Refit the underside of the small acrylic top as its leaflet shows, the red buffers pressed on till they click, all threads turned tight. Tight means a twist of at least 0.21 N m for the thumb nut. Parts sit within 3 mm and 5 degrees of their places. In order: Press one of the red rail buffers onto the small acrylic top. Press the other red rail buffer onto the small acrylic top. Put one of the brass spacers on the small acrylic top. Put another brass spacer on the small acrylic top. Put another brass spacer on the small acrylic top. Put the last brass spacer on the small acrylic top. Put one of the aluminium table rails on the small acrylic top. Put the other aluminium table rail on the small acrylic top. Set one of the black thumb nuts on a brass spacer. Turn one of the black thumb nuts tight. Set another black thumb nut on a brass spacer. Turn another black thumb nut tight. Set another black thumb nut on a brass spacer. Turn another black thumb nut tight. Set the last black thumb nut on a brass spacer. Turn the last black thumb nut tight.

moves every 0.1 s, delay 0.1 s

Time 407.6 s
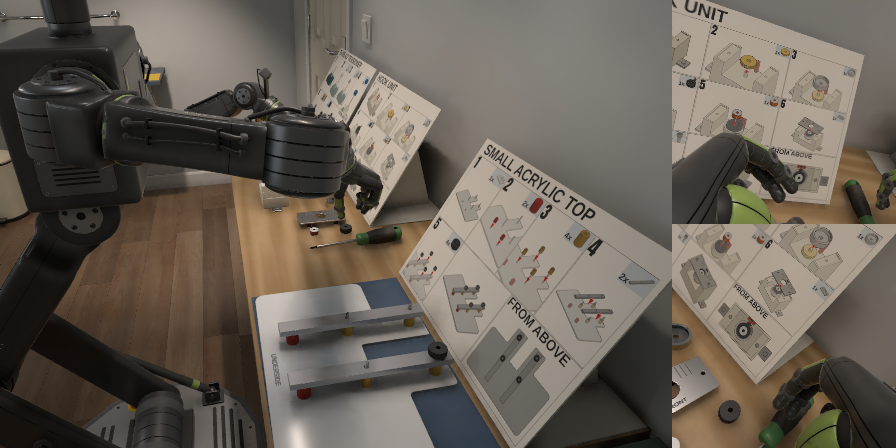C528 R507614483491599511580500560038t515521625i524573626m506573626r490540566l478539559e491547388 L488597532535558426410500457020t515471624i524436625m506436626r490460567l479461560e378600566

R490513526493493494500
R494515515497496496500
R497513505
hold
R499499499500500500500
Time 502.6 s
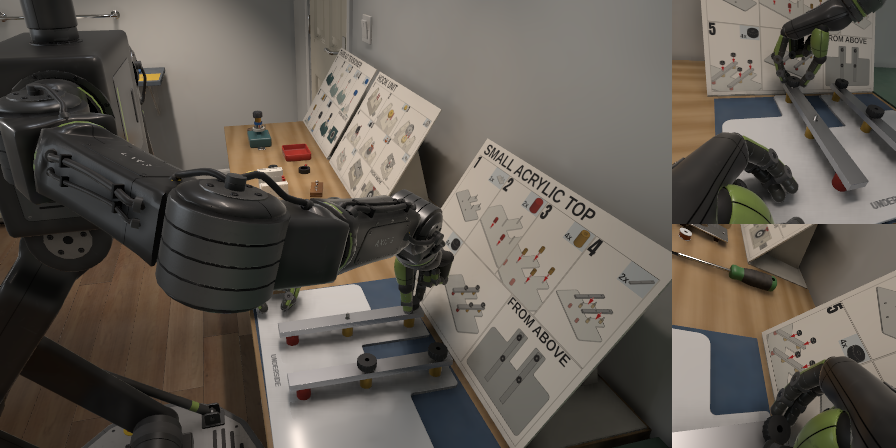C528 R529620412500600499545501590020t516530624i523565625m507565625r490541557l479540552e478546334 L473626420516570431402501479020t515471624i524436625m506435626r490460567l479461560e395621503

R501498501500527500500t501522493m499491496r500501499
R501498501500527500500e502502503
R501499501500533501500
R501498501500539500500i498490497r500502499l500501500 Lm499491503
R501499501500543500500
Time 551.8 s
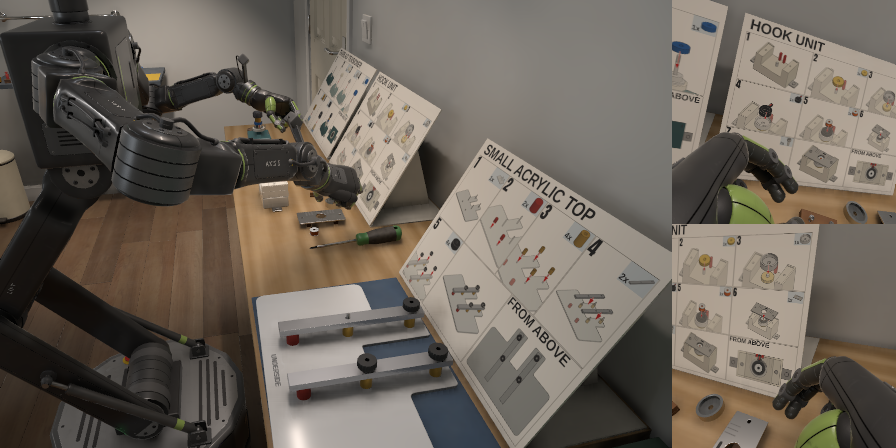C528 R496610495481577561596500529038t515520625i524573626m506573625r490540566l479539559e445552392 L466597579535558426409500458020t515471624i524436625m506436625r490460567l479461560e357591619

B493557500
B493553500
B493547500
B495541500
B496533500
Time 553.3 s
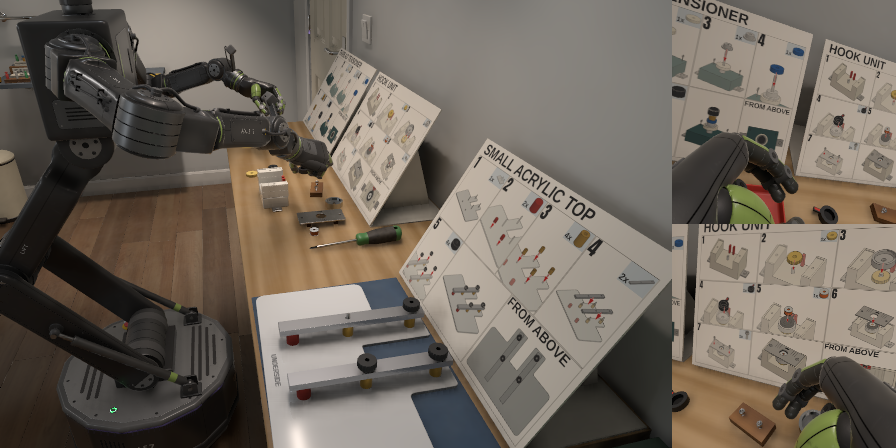C528 R481610532481577561596500529038t515520625i524573626m506573625r490540566l479539559e429552432 L452597615534558426409500458020t515471624i524436625m506436625r490460567l479461560e342591660

R488480524493489497500
R487486528492486497500
R486491529492485496500
R486494529492485495500
R485496529492485495500e520491525
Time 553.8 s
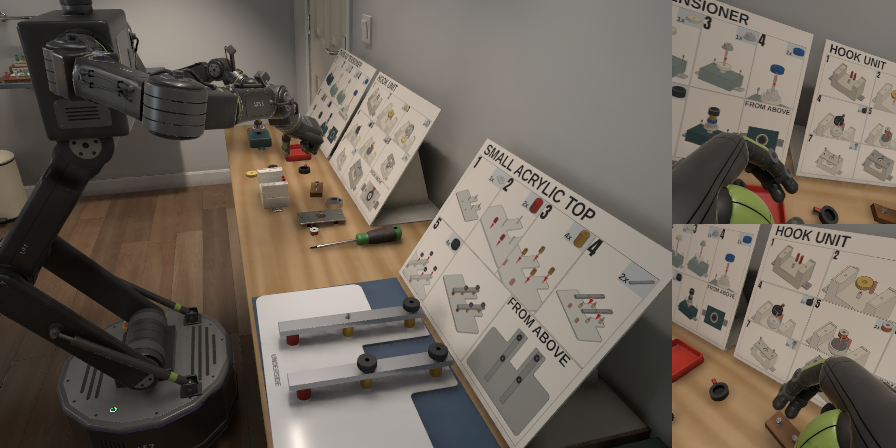C528 R474603545473586544586500551038t515520625i524573626m506573625r490540566l479539559e437548440 L452597615534558426409500458020t515471624i524436625m506436625r490460567l479461560e342591660

R486496528493484494500
R486497528493484494500
R485498529494485494500
R485499529494485493500
R485499528494485493500
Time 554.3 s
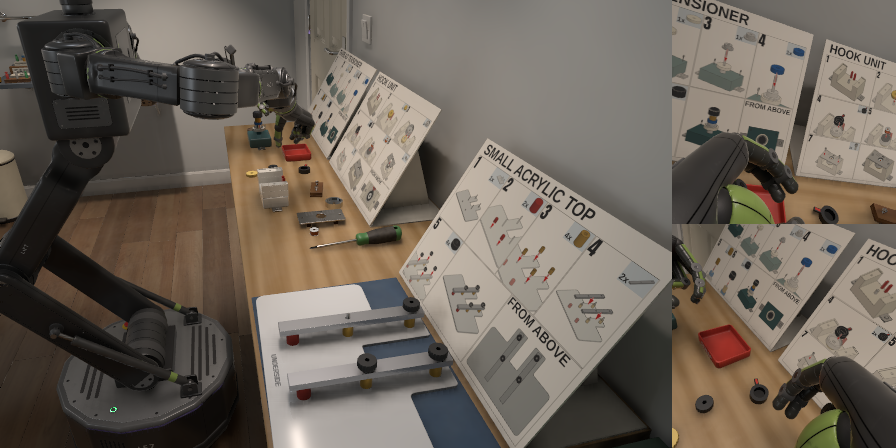C528 R467602560473593524567500574038t515520625i524573626m506573625r490540566l479539559e447544455 L452597616534558426409500458020t515471624i524436625m506436625r490460567l479461560e341591660

R485500527495485492500e512493533
R484501527495485492500
R485503527496485492500
R485506527496485492500
R485510525497485491500
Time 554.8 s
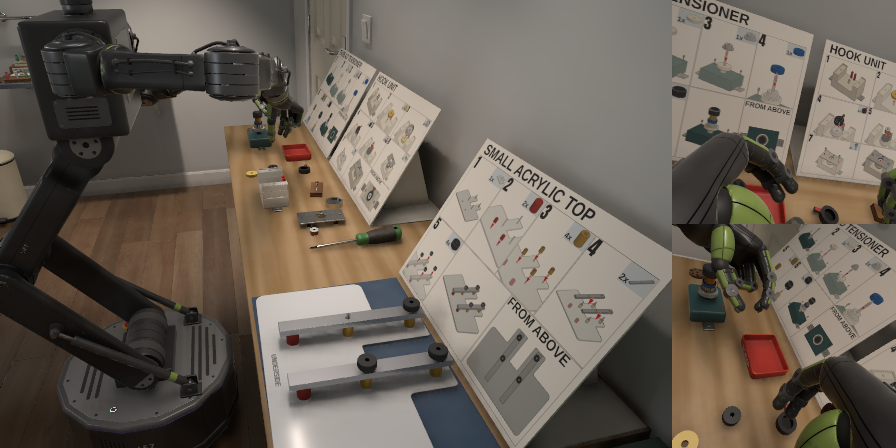C528 R460604575483598508542500591038t515520625i524573626m506573625r490540566l479539559e454542473 L452597616534558426409500458020t515471624i524436625m506436625r490460567l479461560e341591660

R486514523498485491500
R489520519498486491500
R490525515498487491500e502508524
R493528509499490494500 Le500500500
R497526503500493496500
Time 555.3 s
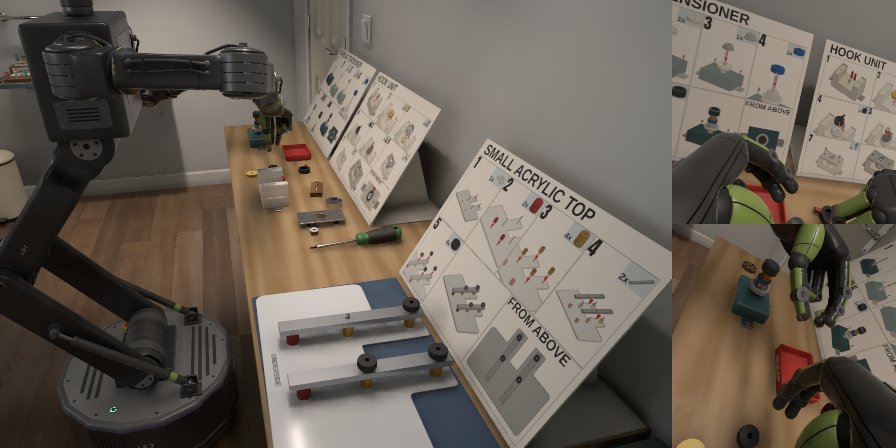C528 R454615586498600500517500599038t515520625i524573626m506573625r490540566l479539559e456545488 L452597616534558426409500458020t515471624i524436625m506436625r490460567l479461560e342592660

R499515500
hold
hold
hold
hold
R500499499
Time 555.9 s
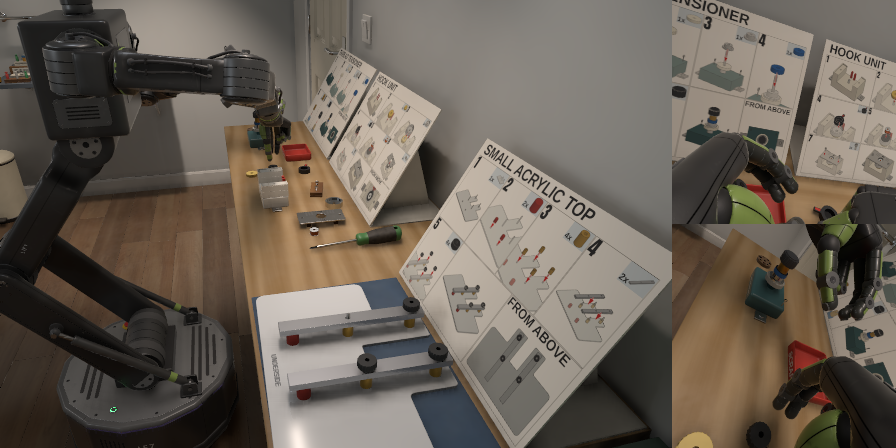C528 R454621586500600500512500599038t515520625i524573626m506573625r490540566l479539559e456548491 L452597616534558426409500458020t515471624i524436625m506436625r490460567l479461560e341591660

hold
R500499498
R500499498
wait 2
R498506500
R497513502
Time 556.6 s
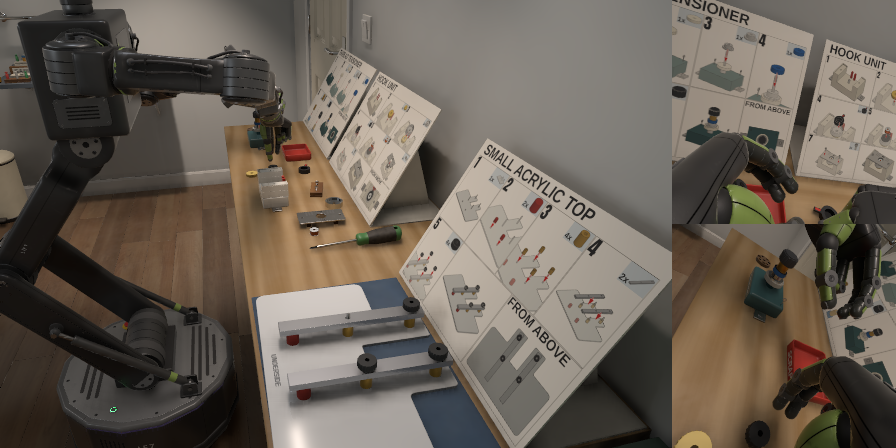C528 R454621586500600500513500599038t515520625i524573626m506573625r490540566l479539559e456548490 L452597616534558426409500458020t515471624i524436625m506436625r490460567l479461560e341591660

R497517501
R498517500
R499516499
R500513499
R499508499
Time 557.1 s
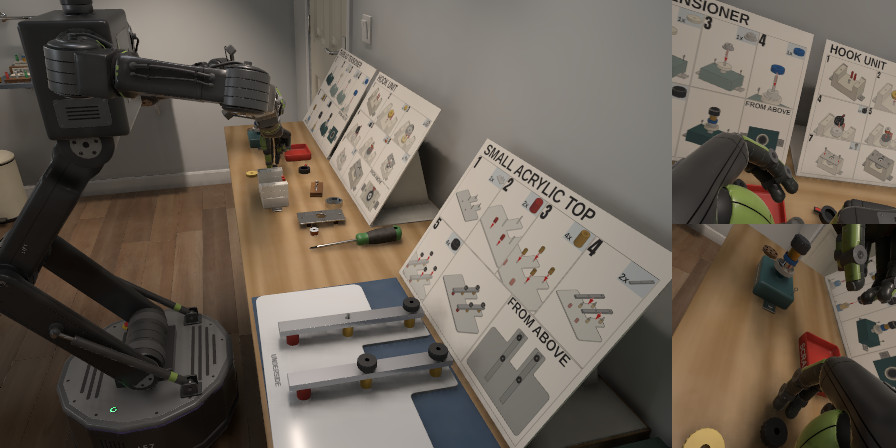C528 R453630587500600500512500599038t515520625i524573626m506573625r490540566l479539559e455554492 L452597616534558426409500458020t515471624i524436625m506436625r490460567l479461560e341591660

hold
hold
Rt501507500i500494500m500490500
hold
Ri500493500m500494500
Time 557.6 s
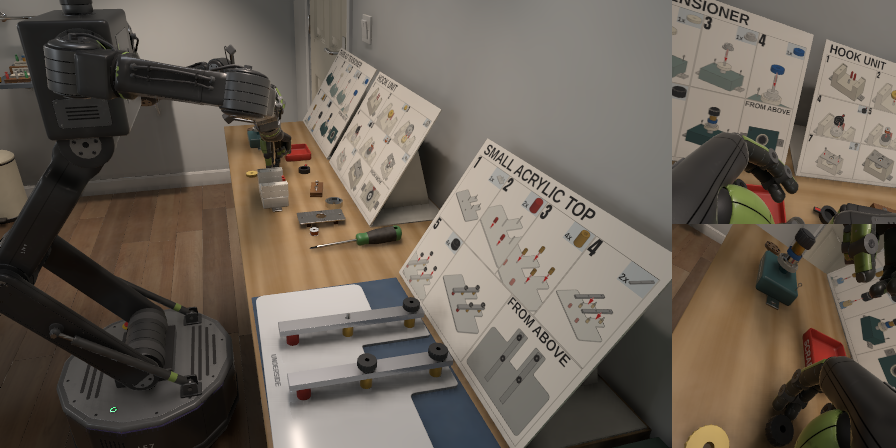C528 R453632587500600500512500599034t514521625i524570626m506568626r490540566l479539559e455556493 L452597616534558426409500458020t515471624i524436625m506436625r490460567l479461560e341591660

Rt500507499i500493499m500497499
Rt500507500m500498500
Rt500505500i500499500m500499500
Rt501514497i499495499m500494498r500500499l500500499
Rt503526491i498489497m499489495r500500497l500500497
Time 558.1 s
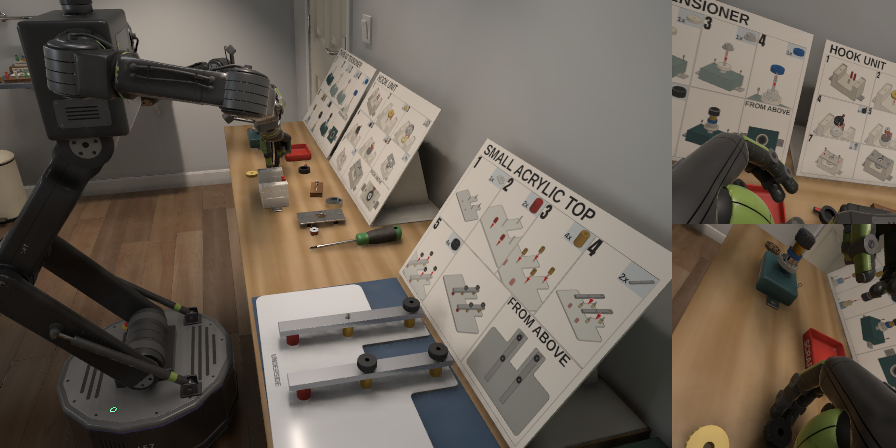C528 R453631587500600500512500599023t515525625i524564625m506564626r490540566l479539559e455556493 L452597616534558426409500458020t515471624i524436625m506436625r490460567l479461560e342591660

Ri498489496m499488495l501500497
Rt502522493i499489497r500500497
Rt501518495m500489496r500500497l501501498
Rt501517495i499490497m500490496l501500498
Rt501515495i498491497m500492497r500500497l500500498
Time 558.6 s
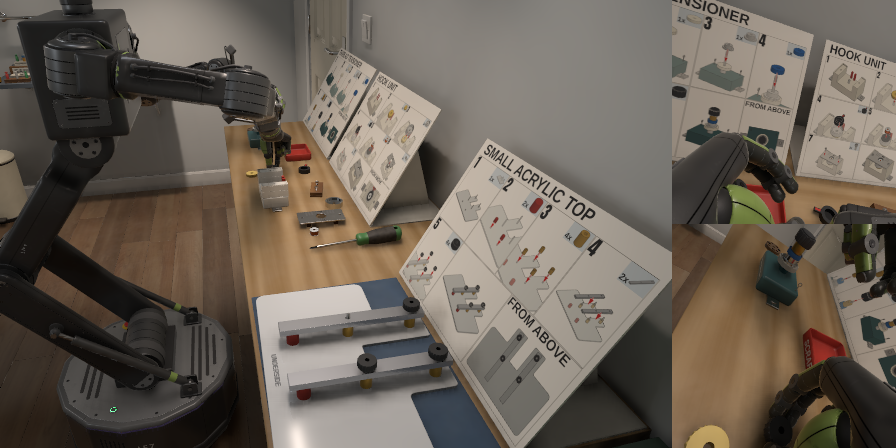C528 R453632587500600500512500599019t515528625i524562625m506563625r490540562l479540556e455556493 L452597616534558426409500458020t515471624i524436625m506436625r490460567l479461560e342591660

R499493498500499500500t501513497i498494498m500493498r500500497l500500498
R499480498500497500500t501512497m500494498l500500498
R501466495500494499500m500493498r500501497l500501498
R501459488500491499500t501512497l500501498
R503459479500488500500
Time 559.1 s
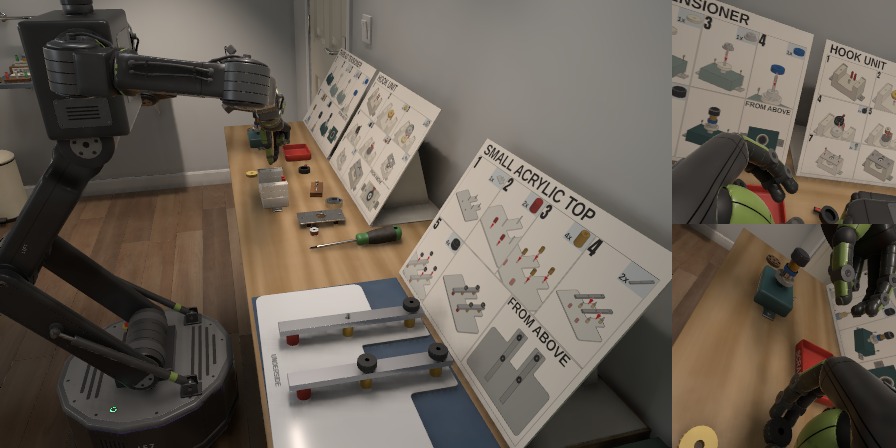C528 R454622586501600500506500600020t515527625i523562625m506563626r490541558l479540552e456551491 L452597616534558426409500458020t515471624i524436625m506436625r490460567l479461560e341591660

R506466470500487500500i500495499m500494498r499501499l500501499
R507475467500489500500t500511498
R506486469500492501500r499501499
R504493479500495501500t500510498m500495498r500502499e497499482
R502497490t500509498i499496499r500501500
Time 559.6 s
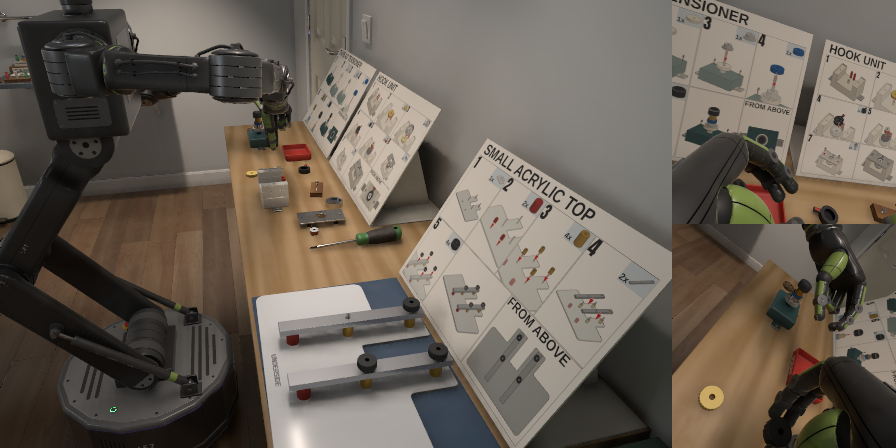C528 R457608571500600500487500599021t515527625i524562626m506563626r490542556l478541551e455544476 L452597615534558426409500458020t515471624i524436625m506436625r490460567l479461560e341591660

Rt500507498i499497499m500496498r500500501l500500501
Rt500506498i499498499r500499502l501499502
Rt500506499m500497499r500499503l501499503
Rt501508498i499497499m500496498 B500498500
Rt501513497i499495499m500494498r500500501l500500501 B500492500
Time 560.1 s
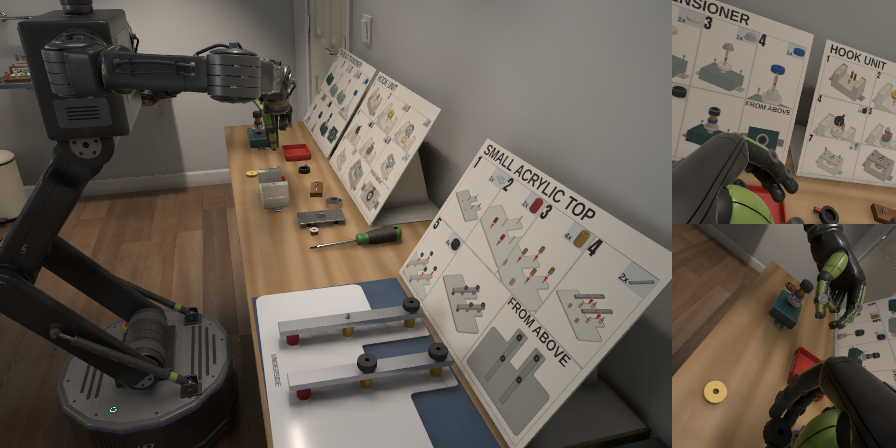C528 R457608570500600500486500599022t514526625i524562625m507563626r490542559l479540553e454543474 L452597616534558426409500458020t515471624i524436625m506436625r490460567l479461560e341591660

Rt501515496i499494498m499493497r500501499l500501499 B501483500
Rt501515496i499493498r500501498l500501498 B502474499
Rm499492497r500501497 B502465499
Rl500501498 B502458499
B503451500
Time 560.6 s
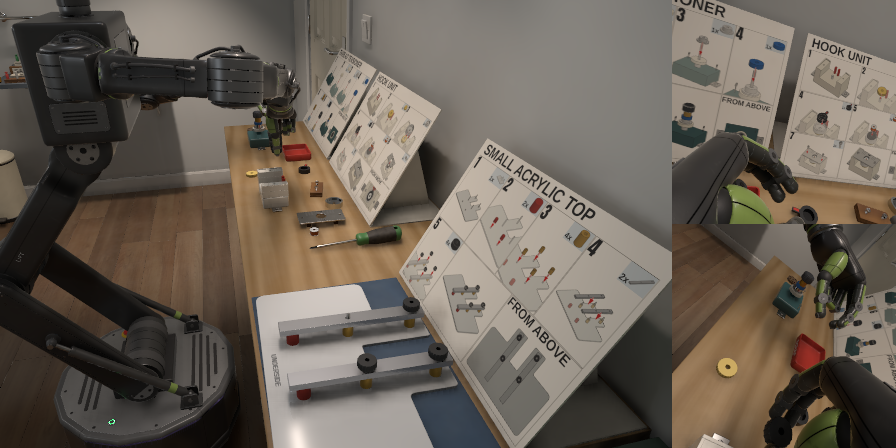C528 R461608557500600500486500599020t515527624i524562625m506562625r490543557l478541552e457543463 L456597603534558426409500458020t515471624i524436625m506436625r490460567l479461560e345592649

B503445499
B503440499
B504437499
B504433499
B504431499
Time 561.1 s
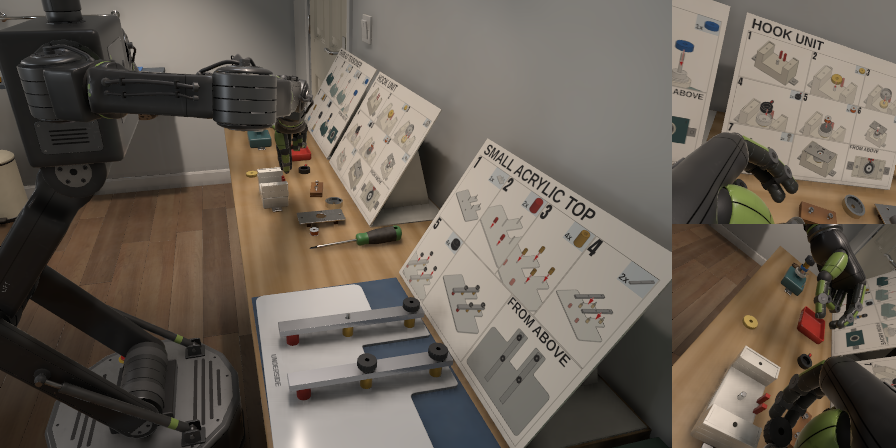C528 R470608526500600500487500599020t515527624i524562625m506562625r490543556l478542551e466543433 L465597572534558426409500458020t515471624i524436625m506436625r490460567l479461560e354592620

B503431499
B503432499
B504434498
B504437499
B503441499
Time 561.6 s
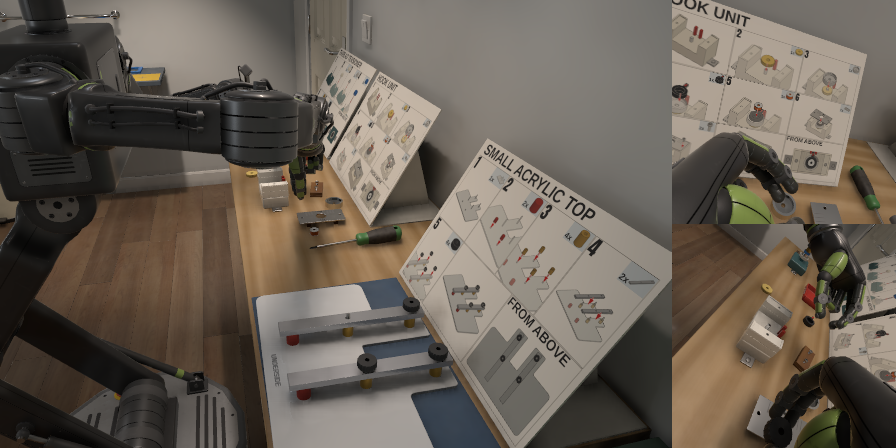C528 R481608490500600500487500599020t515527624i524562625m506562625r490543556l478542551e476543397 L476597535534558426409500459020t515471624i524436625m506436625r490460567l479461560e365591584

B503447499
B503452499
B502460499
B501468500
B501476500
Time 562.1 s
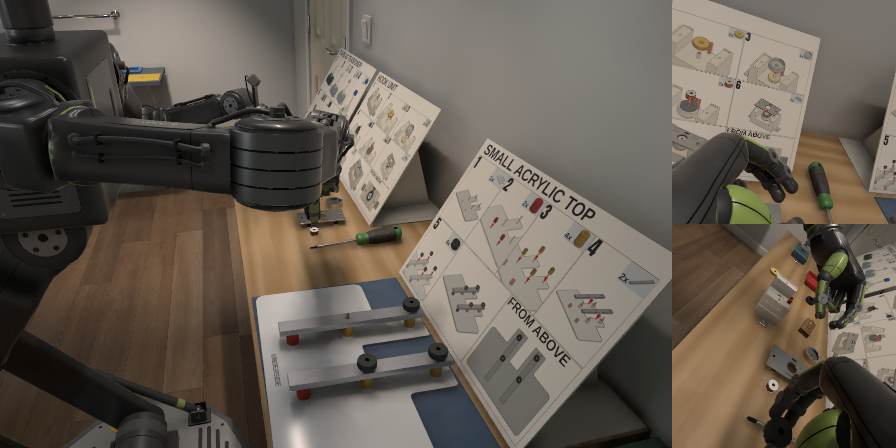C528 R489608463500600500488500599020t515527624i524562625m506562625r490543556l478542551e484543370 L484597509533558426409500459020t515471624i524436625m506436625r490460567l479461560e374591557

B501485500
B501494500
hold
hold
hold
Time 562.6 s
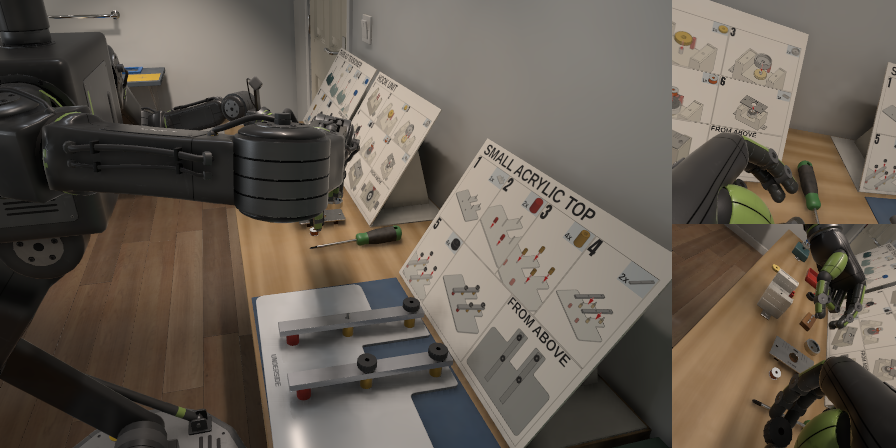C528 R490608459500600500487500599020t515527624i524562625m506562625r490543556l478542551e486543363 L486597505533558425409500459020t515471624i524436625m506436625r490460567l479461560e376591550

hold
Rt500514497
hold
hold
hold
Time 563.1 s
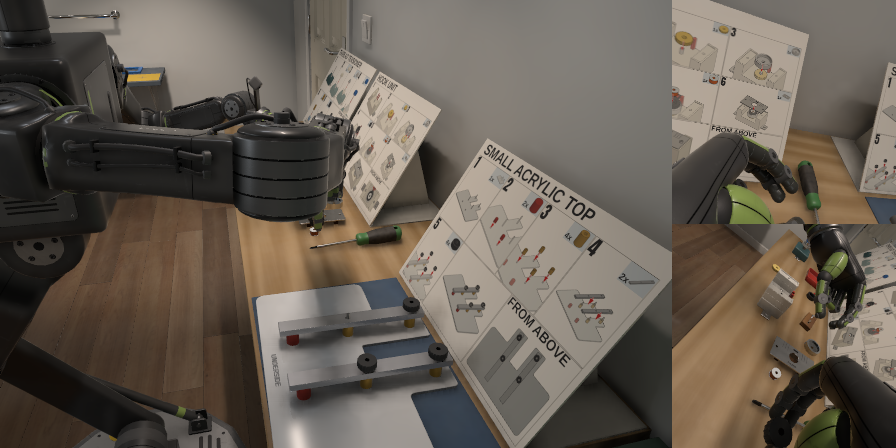C528 R490608459500600500488500599020t514527625i524562625m506562625r490543556l478542551e486543363 L486597505533558425409500459020t515471624i524436625m506436625r490460567l479461560e376591550

R502499485500495500500t501513497i499494498m500493497
R506500471500490500500t501512497i499495498m501494497
R507501465500486500500t500511498i499495499
R507501466500484499500i499496499m500494498
R507501467500482500500t501512497i499495499
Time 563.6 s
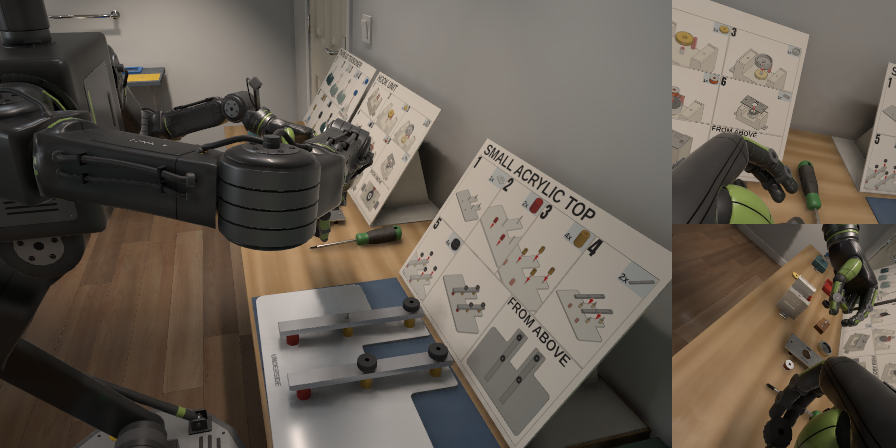C528 R493608448500600500472500596021t514526625i524562625m507562625r490543556l478542551e484546356 L486597505533558425409500459020t515471624i524436625m506436625r490460567l479461560e376591550

R507501468500482500500t501511497e495504488
R506501468500482500500t501510498i499496499m500495498
R506500468500482499500t501508498l501499501
R507500468500482499500r500500501
R507501467499481500500i500496499
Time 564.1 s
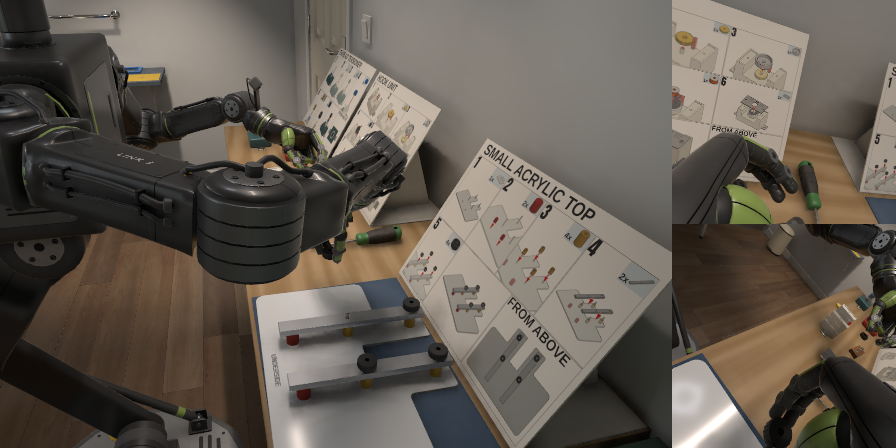C528 R497609430500600501441500581021t514526625i523562626m507562625r490543556l478542551e481550348 L486597505533558425409500459020t515471624i524436625m506436625r490460567l479461560e376592550

R507502467499481500500
R507502468499482500500t501511498e499499498
R506503469499482500500m500494498r500500499e499496498
R506505469500483499500l500501499
R505509473500487499500
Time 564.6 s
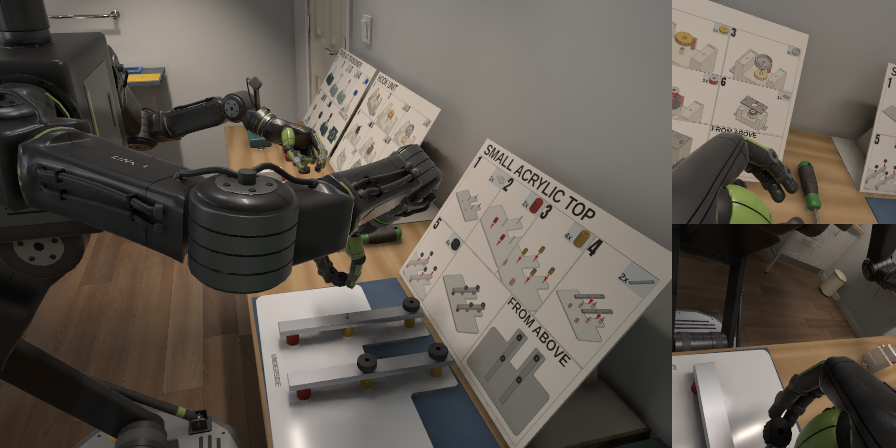C528 R501611413500600500417500556021t514526625i524562626m507562625r490543557l479541552e479550345 L486597505533558425409500459020t515471624i524436625m506436625r490460567l479461560e376591550

R504512478499491500500t501509498m499495498
R502509488499495500500t501508498l500500501
Ri499497499r500500501l500499501
Rt500507498m500496498r500500502l501499502
Rt500508498
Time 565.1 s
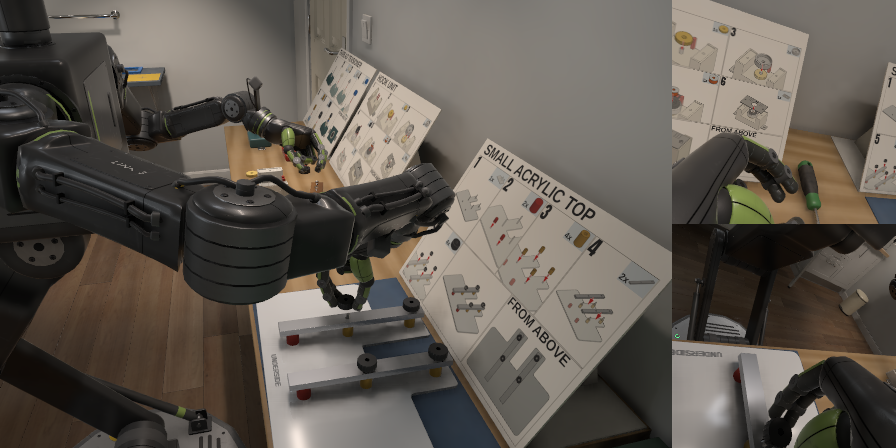C528 R503615405500600500411500545021t515526625i524562626m506562625r490543557l478541552e478552344 L486597505533558425409500459020t515471624i524436625m506436625r490460567l479461560e376592550

Rt500511498i499495499m500495498
Rt501514497i499494498m500493498r500500499l500500499
Rt501515497i499493498
R499499500t501514497i499494498r499501498l500501498
Rt501512497i499495498
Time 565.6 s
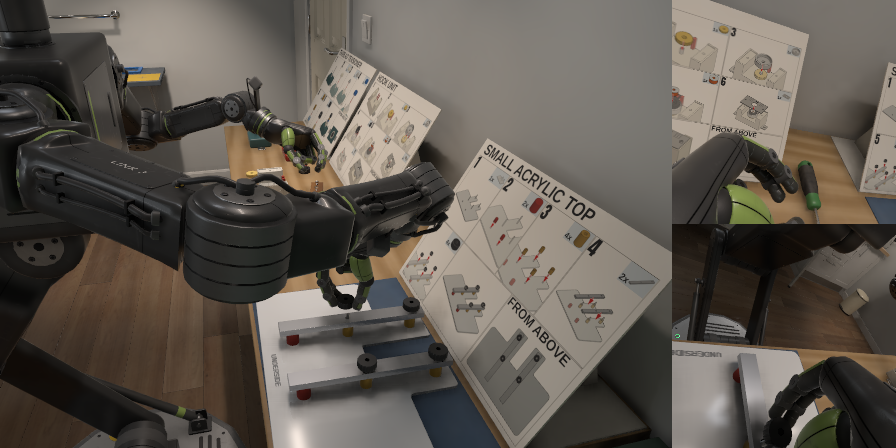C528 R503615405500600500411500546020t515527625i524562625m506562626r490542557l478541552e478552344 L486597505533558425409500459020t515471624i524436625m506436625r490460567l479461560e376592550

Rt501510498m500494498
Rt501508498i499496499m500495498
Ri499497499r500499501l500499501
R500501500
R501504500m500496498l501499502
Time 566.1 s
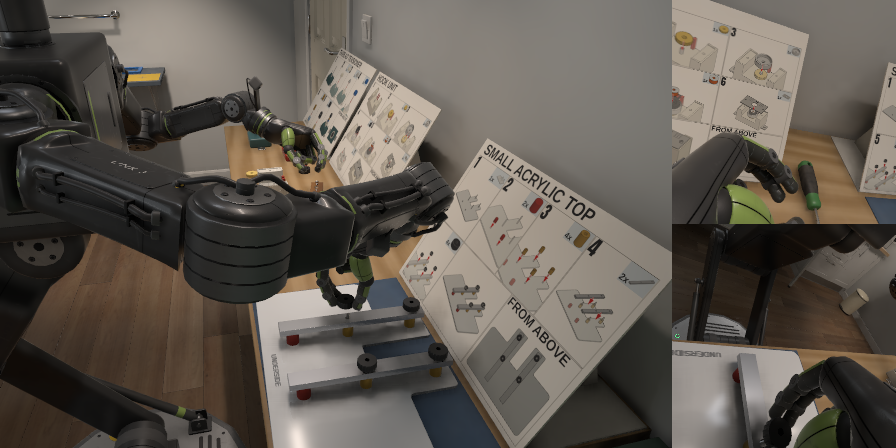C528 R503615405500600500411500546021t515526625i524562625m507562626r490543557l478541552e478552344 L486597505533558425409500459020t515471624i524436625m506436625r490460567l479461560e376592550

R501506499t500510498i499496499m500495498l501500501
R501506499t501512498i499495499m499494498l501500500
R501506500t501513497r500501499l500501499
R500506502i499494498m499493497
R499505502t500511497i499495498m500494497r500501498l500501499
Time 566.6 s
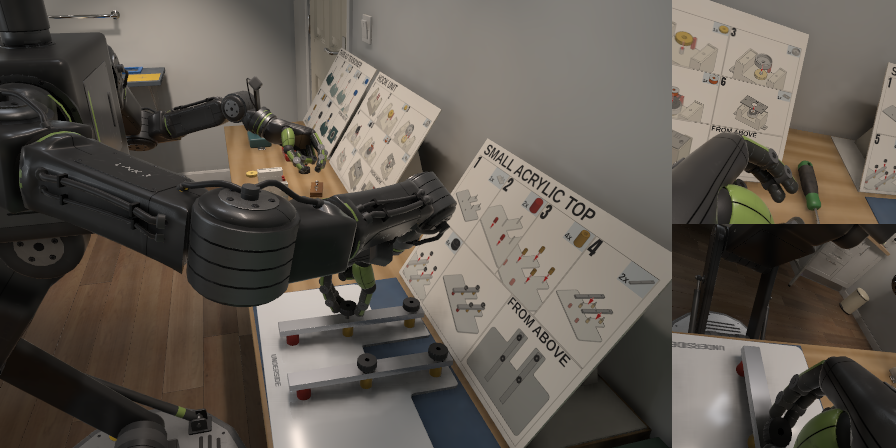C528 R504618406500600500411500546021t515527625i523562626m506562626r490543557l478541552e479553345 L486597505533558425409500459020t515471624i524436625m506436625r490460567l479461560e376592550

R499504500501500500500t500509498r500500499
R499503499i500496499m500495498
Rt500512497i500495499
Rt501514497i499495499m500494498
Rt501513497
hold
R499500499500512500500t500511498 L498501491
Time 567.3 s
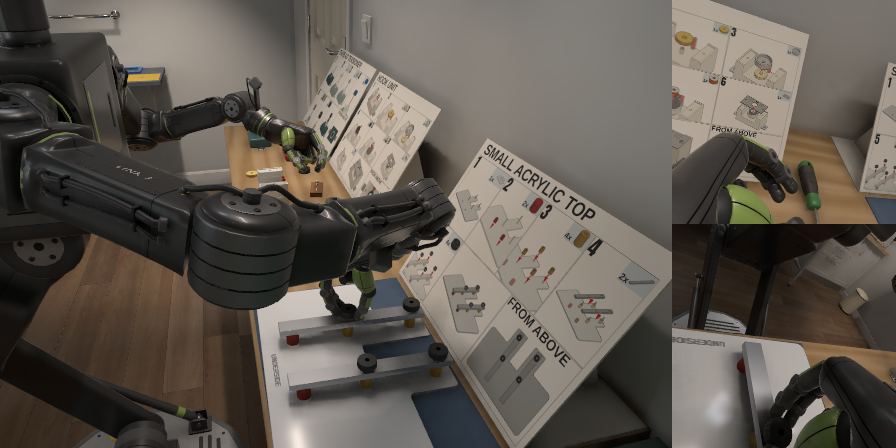C528 R504620406500600501411500546020t515527625i524562625m506562625r490543556l478542551e479555346 L486597505533558425409500459020t515471624i524436625m506436625r490460567l479461560e376592550

R500500499500534500500e486498475 L496505478501501500500
R500499499500549500500i500496499 L494508464502502500500
R500499498500553500500t501510498m500495498 L493510455502503501500
R501500498500552501500t502509498e474492466 L493512453502503501500
R501500499501547500500t502507498i499497499m500495498r500500501l501499501 L494511457502503501500
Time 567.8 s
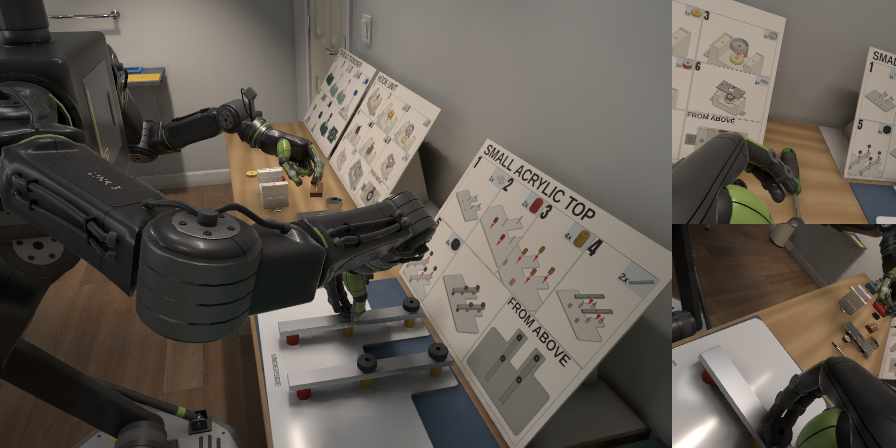C528 R503620406500600499455501589021t513527625i524562625m506563626r490543556l478542551e470554332 L483601491531559426408500462020t515471624i524436625m506436625r490460567l479461560e378599544

R501499499500544500500t502505499r500499502l501499502e482486479 L494510460502503501500
R500499498501538500500r500499503 L494508465502503501500
R500499498501532500500t501508498i499494498m499493497 L495507471502502501500
R500500498500530500500t501511497i499493498m499492497r500500499e494491494 L496506473502502501500
R500500499500529500500r500501498l500500499 L496506473502502500500
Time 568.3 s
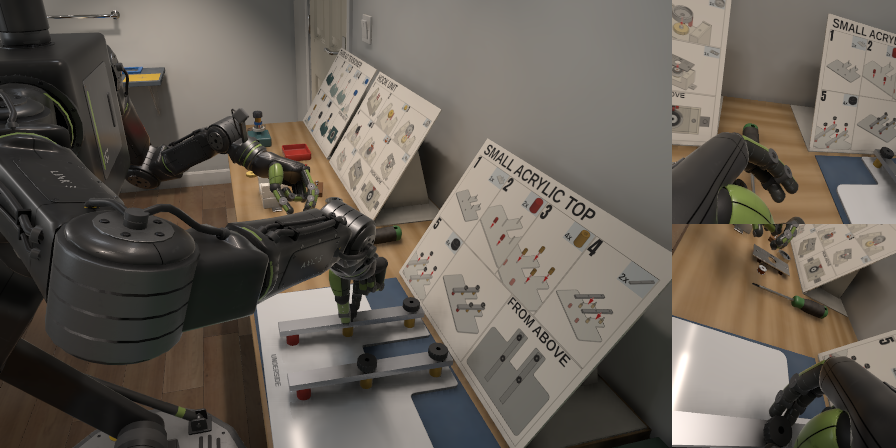C528 R504620406500600500529500596021t515527625i524563626m506564625r490542559l479541553e462548322 L481606470526563427406500466020t515471624i524436625m506436625r490460567l479461560e384609532

R500499499500530500500t501512497i498492498m500491497l500501498 L495506472502502500500
R500499498500531500500t501514497r500501498 L495507471502502501500
R500499498500531500500i498492498 L495506471502502501500
R500500499500537500500t501513497 L494508467502503500500
R500500499500543500500t501511497i499492498m500492497e514513515 L494510461502504500500
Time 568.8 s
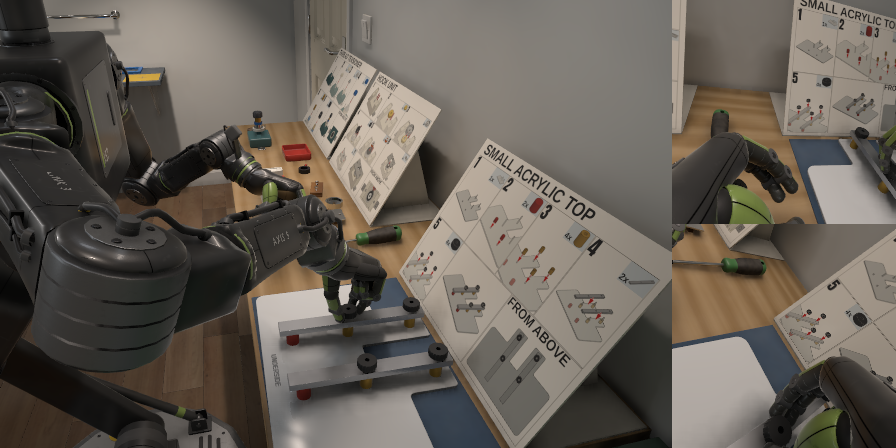C528 R504620406499600500576501566020t515528625i524563626m506563625r490543556l478542551e461549322 L478610455523566428405500470020t515471624i524436625m506436625r490460567l479461560e387615520

R500500499500548500500t501509498i499494498m500493498 L493512456503504501500
R500500499500551500500t500508498m500494498e527514533 L493513453503503501500
R499500499499554501500t500508498i499495498m499495498 L493515452503503501500e509506473
R499500499499554501500t500508498i499496499r500499501 L492518454502503501500e512503481
R498501499499553501500l501499501 L494521466501503500500e504503485
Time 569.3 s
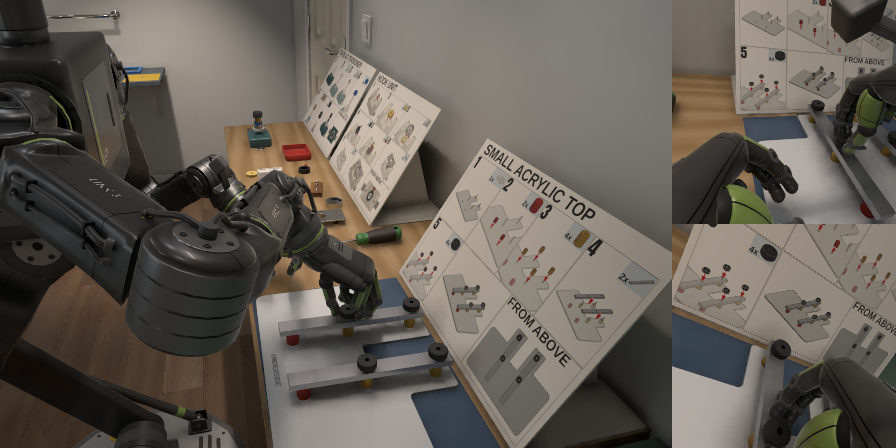C528 R504620406500600501598500481021t515526625i524562625m507562625r490543556l478542551e472557336 L475618430517570430403500476020t515471624i524436625m506436625r490460567l479461560e391620504

R497501499499554502500t500512497i499495499m500495498e521505542 L496525482501502500500e495502493
R497501500499554502500t500514496m500495498e521489541 L497521494
R497500500499553501500t500515496i499494498m500494498r500501499l500501499e519477538 L498510501
R497500500499541501500t500514497e512480525
R498500500500520501500i498493498 Lm499499502
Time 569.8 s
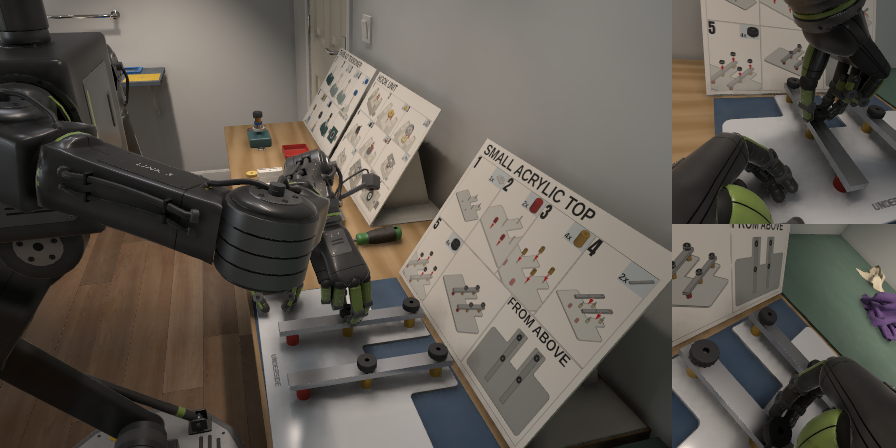C528 R504620406501600500536500407020t515527624i524562625m506562625r490542557l479541552e484556358 L474627421515570430402501479019t515471624i524436625m507436624r490460567l479461560e391621500

Rt501515497
L498505501
R498500500500500501500t500514497i499494498 Lm499498502
Rt500512497m500495498
Rt499511497i499495498
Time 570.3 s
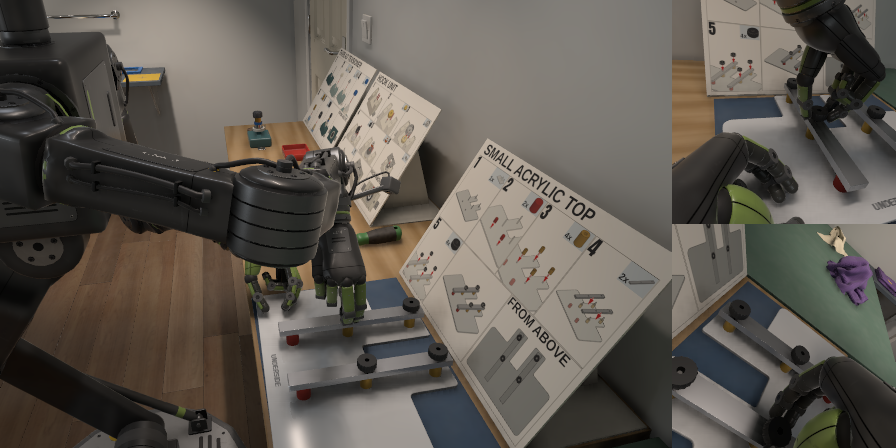C528 R504620406500600500518500402020t515527625i524562625m506562625r490543556l478542551e485554361 L474627421516570430402501479019t515471624i524436625m507437625r490460567l479461560e391621500

Rt500505499i499497499m500498499 Lm499497502
Rt500501500i500500501m499500500
Rt500498500i500502500m500502500
Rt500496500i500504500m500504500 Lm499497503
Rt500494499i500508499m500508500r500499502l500499501
Rt500497499i499508499r500498504l501498505 Lm498496503
Rt500500499i500504500m500504500r500499504l500499503
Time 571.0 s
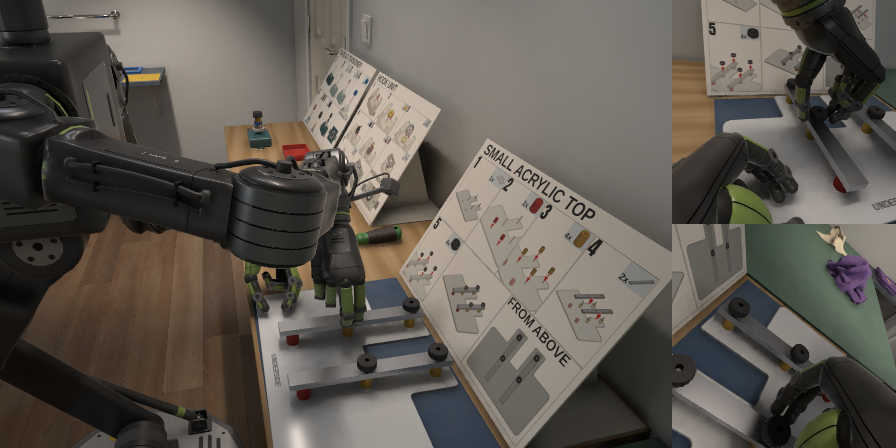C528 R504620406499600500519500402032t516521625i524568625m506568625r490542557l478541552e485554361 L474626421516570430402501479019t515471624i524436625m506437625r490460567l479461560e391621500

Rr500497504l501498504
R500497502500488499500r500498504l501498503e501487498
R501494503500466499500t499501500l501498503e500475491
R501493502500451499500r500500502l500500502e496474481 Lm499495502
R499496501500447499500r500500502e491481471 Le500503500
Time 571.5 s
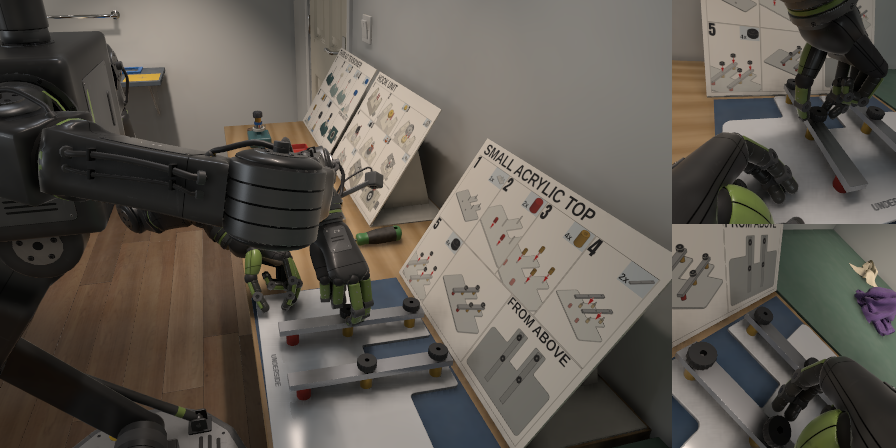C528 R505619406500600500550500414033t515522624i524571625m506570625r490539564l479538558e485549359 L474626421516570430402502479019t515471624i524436625m506437625r490460567l479461560e391621500

R498498500500447499500l500500501e486490464 Lm500495502
R499498500500447499500r500501501l500500501
R500499500500447499500r500501501l500500501
R500499500500447499500e471493456
R500499499500448499500
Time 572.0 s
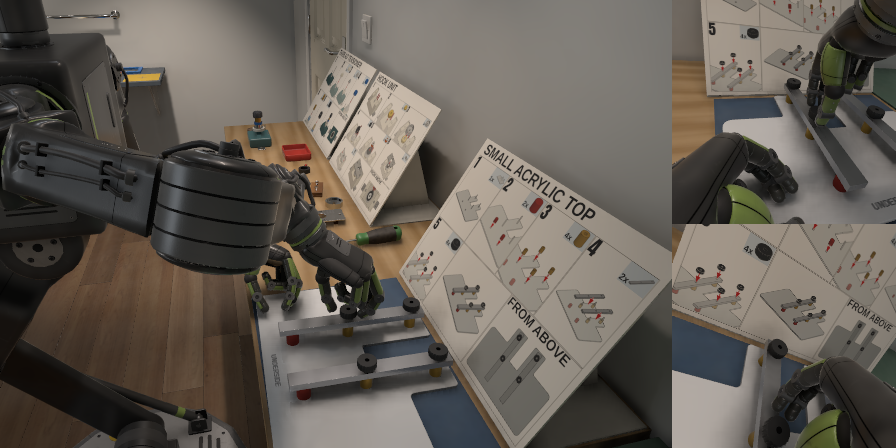C528 R504619406500600500600500496033t515523624i524571625m506570625r490540566l479539559e476542339 L474626421516570430402501479019t515471624i524436625m506436625r490460567l479461560e391622500

R500499499500450499500e473489468
R500499499500454500500 Lm499495503
R501499500500463500500
R501499501501470500500e497482500
R500499501501472500500
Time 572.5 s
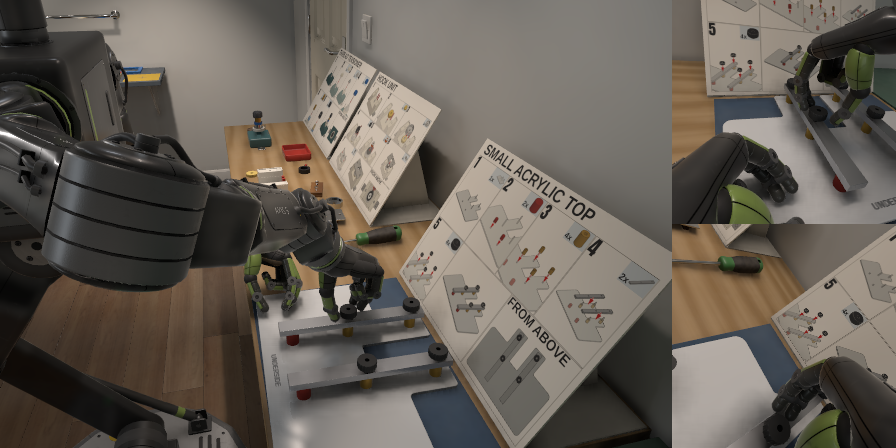C528 R503619406500600499570501572033t515523624i524571625m506570625r490540566l479539559e465536325 L474626421516570431402502479020t515471624i524436625m506436625r490460567l479461560e391621500

R500499501500475500500
R502499500500480499500e507480513
R503499500500483499500e502500502
R501499501500483500500
R499499500500483500500
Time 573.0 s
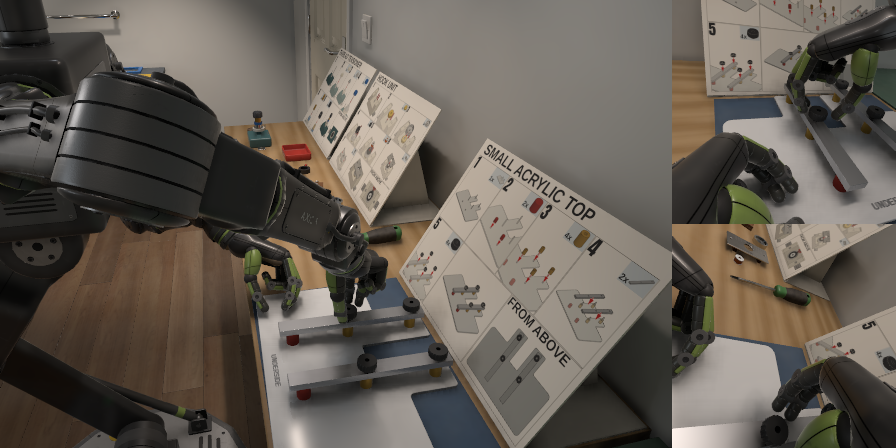C528 R504619406500600500536500593033t515523624i524571625m506570625r490540566l479539559e467527330 L474626421516570430402501479019t515471624i524436625m506436625r490460567l479461560e391621500

R499499500500483500500e497525492
R499500500500481500500e499526495 Lm499494502
R499500500499471500500e504530501
R500499500500460500500
R500500501500453500500
